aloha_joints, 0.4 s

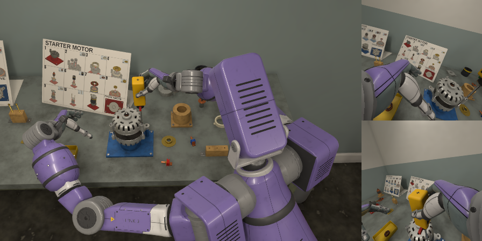R joints 113 18 -57 109 37 -89 105, 576 76 342, 34 62 -70, 93 -33 16, 34, tips 25 28 127, 20 79 127, 3 75 128, -13 70 123. L joints 97 48 -33 62 98 -78 12, 637 280 240, -10 -70 -71, -99 14 0, 96, tips 15 13 123, 21 -105 124, 4 -107 125, -13 -107 122. Torso joints 381. Base. Camera -218 508 1151, 54 -42 -73, -60 -80 2
[1.699, 0.836, -0.582, 1.091, 1.704, -1.355, 0.205, 1.00, 0.015, 0.013, 0.123, 0.021, -0.105, 0.124, 0.004, -0.107, 0.125, -0.013, -0.107, 0.122, 1.969, 0.319, -0.996, 1.898, 0.647, -1.547, 1.831, 0.35, 0.025, 0.028, 0.127, 0.020, 0.079, 0.127, 0.003, 0.075, 0.128, -0.013, 0.070, 0.123, 0.381, 0.000, 0.000, 0.000]

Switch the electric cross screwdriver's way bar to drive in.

[1.703, 0.833, -0.584, 1.082, 1.703, -1.356, 0.201, 1.00, 0.015, 0.013, 0.123, 0.021, -0.105, 0.124, 0.004, -0.106, 0.125, -0.013, -0.107, 0.121, 1.946, 0.323, -1.007, 1.906, 0.628, -1.535, 1.835, 0.20, 0.019, 0.067, 0.111, 0.021, 0.062, 0.124, 0.004, 0.062, 0.124, -0.012, 0.061, 0.121, 0.381, 0.000, 0.000, 0.000]
